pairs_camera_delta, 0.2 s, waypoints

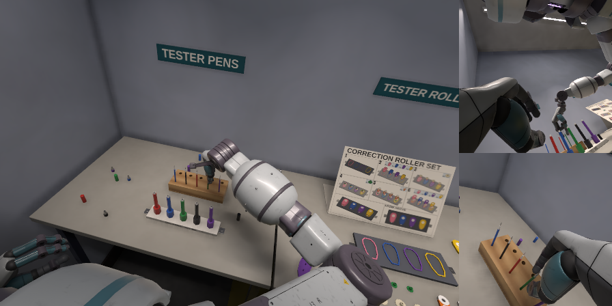R -85 97 922, -11 74 66, -21 -66 72, 8, tips 21 38 153, 23 78 155, 9 54 93. L -470 280 616, 71 -12 69, -28 86 43, 30, tips 22 -33 154, 30 -83 155, 6 -84 154. Base. Camera 1598, 8 -80 -60

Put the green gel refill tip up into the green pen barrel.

R: position x=+0 y=+0 z=+0 rotation rx=+0.2 ry=+0.0 rz=+0.0 grip=-1 thumb thumb_x=+1 thumb_y=-1 thumb_z=+0 index index_x=+0 index_y=+0 index_z=+0 middle middle_x=+0 middle_y=+0 middle_z=+0 | L: position x=+0 y=+0 z=+0 grip=+1 thumb thumb_x=+0 thumb_y=+0 thumb_z=+0 index index_x=+0 index_y=+0 index_z=+0 middle middle_x=+0 middle_y=+0 middle_z=+0 | base forward=+0 left=+0 turn_left=+0.0
